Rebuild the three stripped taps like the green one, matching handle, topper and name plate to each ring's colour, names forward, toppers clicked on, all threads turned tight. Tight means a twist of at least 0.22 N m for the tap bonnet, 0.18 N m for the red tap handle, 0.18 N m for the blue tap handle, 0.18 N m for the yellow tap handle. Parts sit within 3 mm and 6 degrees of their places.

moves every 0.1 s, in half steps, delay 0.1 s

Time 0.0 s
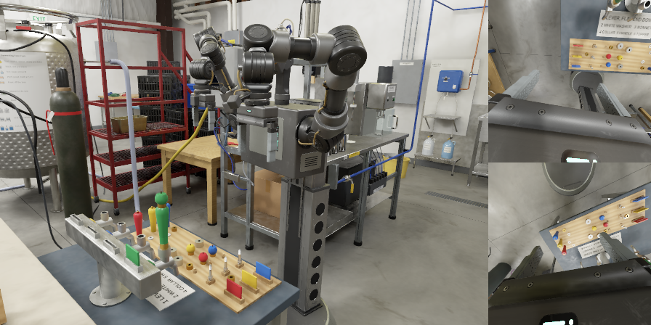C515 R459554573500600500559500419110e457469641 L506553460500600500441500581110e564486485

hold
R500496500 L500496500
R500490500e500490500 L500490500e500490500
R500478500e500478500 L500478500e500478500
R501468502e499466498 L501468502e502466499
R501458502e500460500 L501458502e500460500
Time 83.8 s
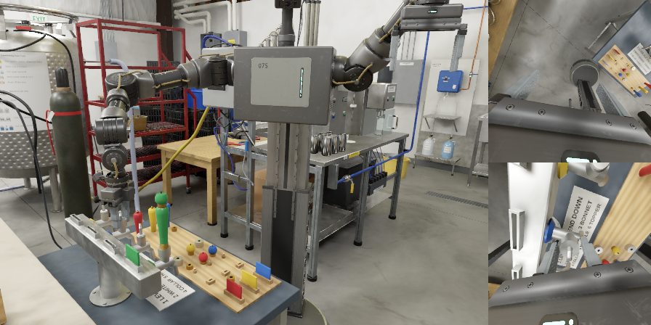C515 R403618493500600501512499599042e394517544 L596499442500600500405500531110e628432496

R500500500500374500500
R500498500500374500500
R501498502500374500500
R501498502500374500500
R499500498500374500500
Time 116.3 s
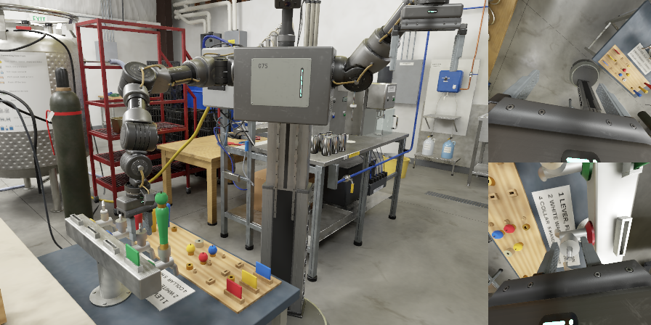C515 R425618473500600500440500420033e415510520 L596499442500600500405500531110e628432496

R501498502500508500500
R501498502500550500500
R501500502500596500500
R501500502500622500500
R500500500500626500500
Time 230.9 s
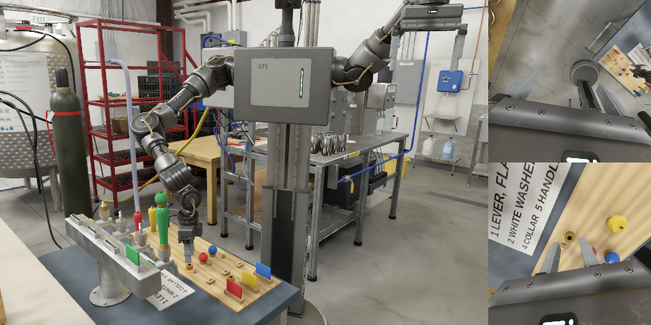C515 R454652501500600500502500600037e416551538 L596499442500600500405500531110e628432496

R500540500
R500542500
R498532501
R498518501
hold
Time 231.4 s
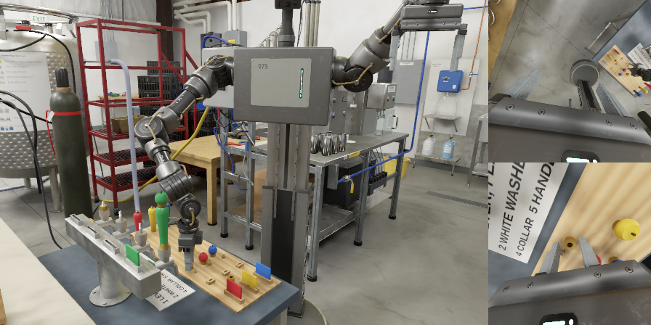C515 R454660501500600500502500600037e419555538 L596499442500600500405500531110e628432496

hold
R502500499500500500463
hold
hold
hold
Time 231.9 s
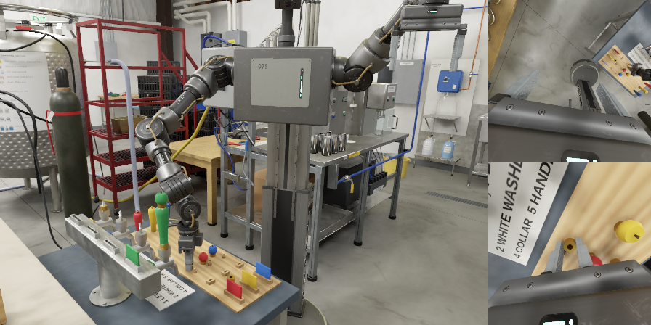C515 R454661501500600500502500600021e420556538 L596499442500600500405500531110e628432496

hold
hold
R497476500500496500500
R495450497500490500500
R482424484500480500500
R469406471500470500500
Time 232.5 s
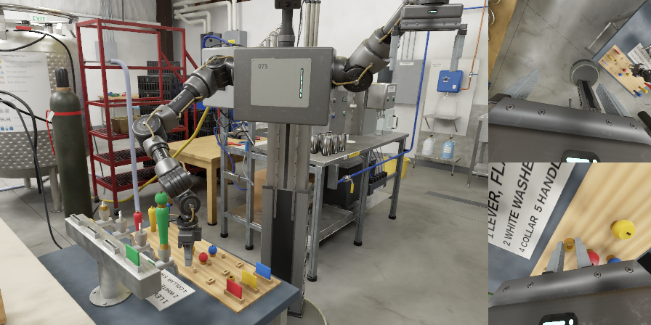C515 R454654500500600500497500600021e418553538 L596499442500600500405500531110e628432496

R457394460500464500500
R452392457501464502500
R451392455503468500500
R449392454502470499500
R448394452500470500500e479406478
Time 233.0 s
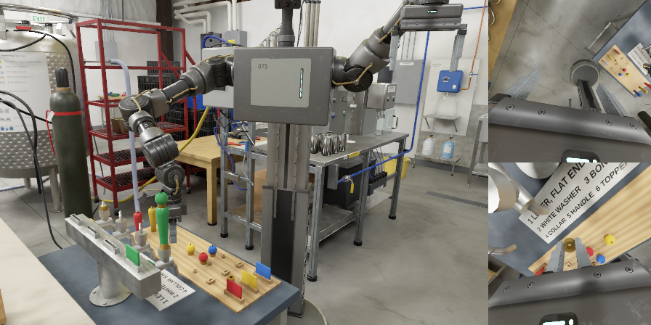C515 R441625489500600500465500594021e407531533 L596499442500600500405500531110e628432496

R447398451500468500500e485406479
R444404445500462500500e495408475
R446422446501462502500e507420474
R452448451500466500500e513442474
R464476462500472500500
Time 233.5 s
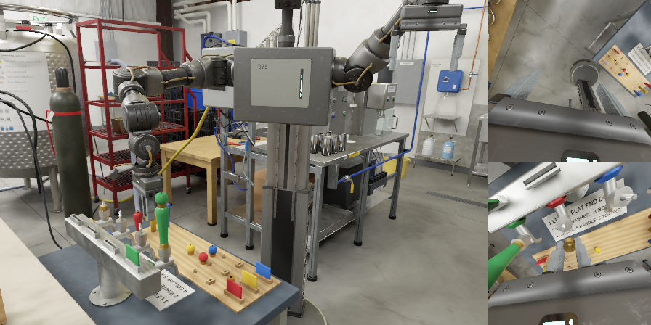C515 R427603475500600500438500578021e407510527 L596499442500600500405500531110e628432496

R481504480498482501500
R491516492498490501500
R497516500
hold
hold
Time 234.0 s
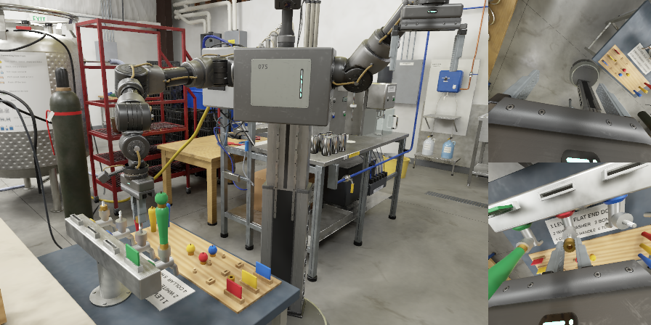C515 R425605472500600500431500572021e409510525 L596499442500600500405500531110e628432496

hold
R500500500
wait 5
R501502502
R501506502
R500508500
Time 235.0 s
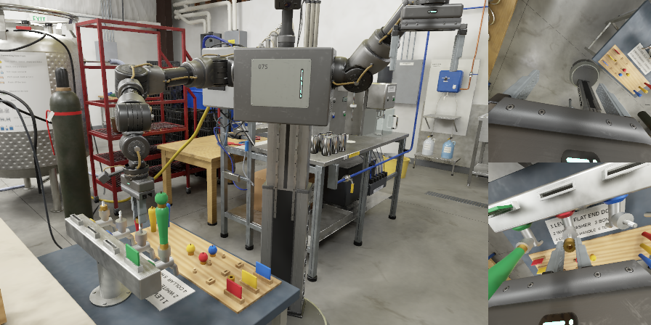C515 R425605472500600500431500572021e409511525 L596499442500600500405500531110e628432496

R500510500
R500512500
R500512500
R500510500
R500510500
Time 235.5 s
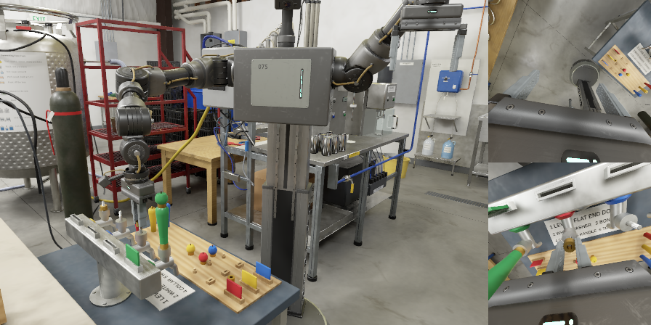C515 R425608472500600500431500572021e409513525 L596499442500600500405500531110e628432496

R500510500
R500512500
R501512502
R501512502
R500512500
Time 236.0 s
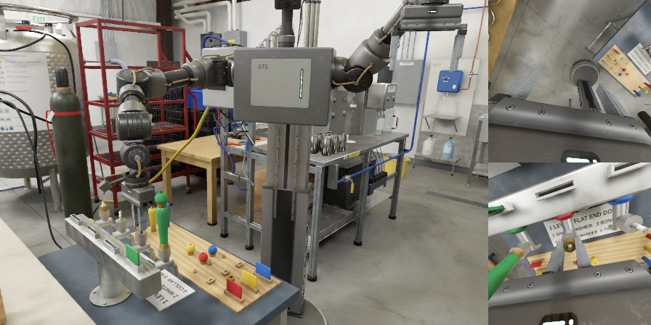C515 R425611472500600500431500572021e410515525 L596499442500600500405500531110e628432496

R500510500
R500510500
R500510500
hold
R500500500
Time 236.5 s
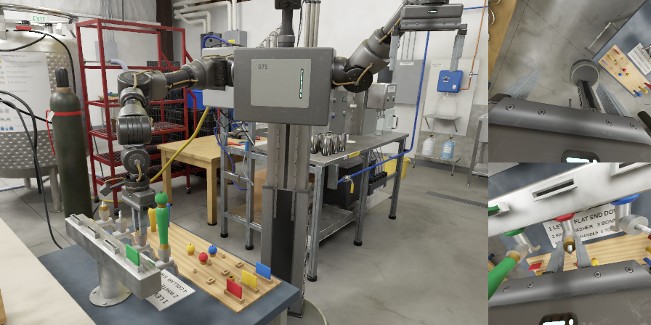C515 R425614472500600500431500572021e411516524 L596499442500600500405500531110e628432496

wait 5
R500500500500500500511
hold
hold
hold
hold
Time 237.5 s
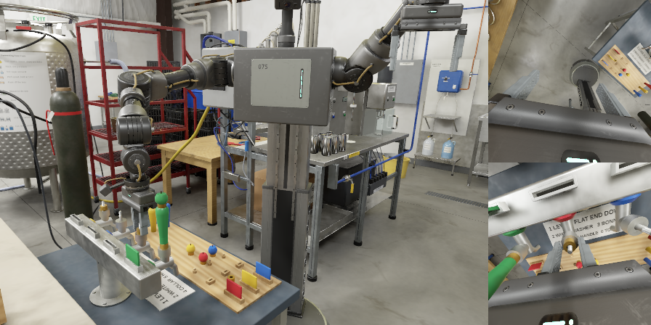C515 R425614472500600500431500572031e411516524 L596499442500600500405500531110e628432496

R500484503500496500500
R503462503500492500505
R517458515500482500500
R539472532500470500500
R567500544500456500500
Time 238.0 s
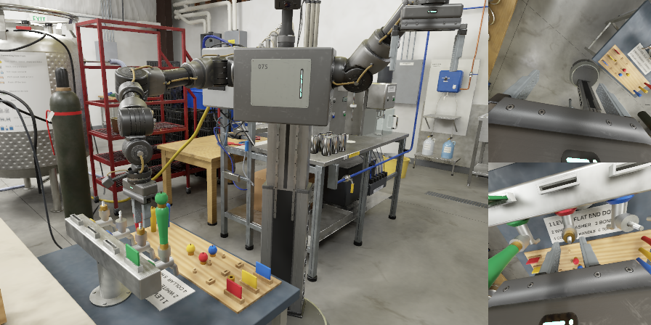C515 R427608474500600500424500566036e409512525 L596499442500600500405500531110e628432496

R591526545500446500500
R606552538502444499500
R608562525502450499500
R608570515500456500500
R607572508500460500500
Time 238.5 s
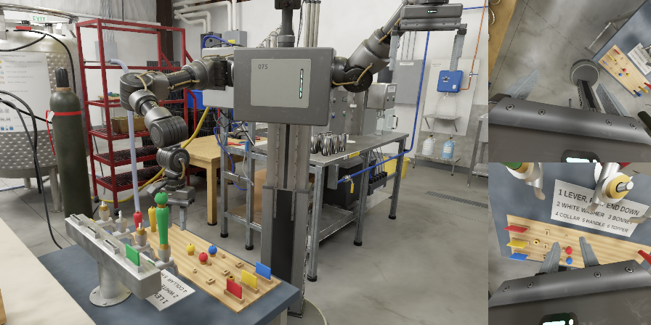C515 R454619484500600500403500523036e416520521 L596499442500600500405500531110e628432496

R605576505500462500500
R604576501500462500500e589550461
R604578501500458500500
R601576497500456500500
R587574499499458498500
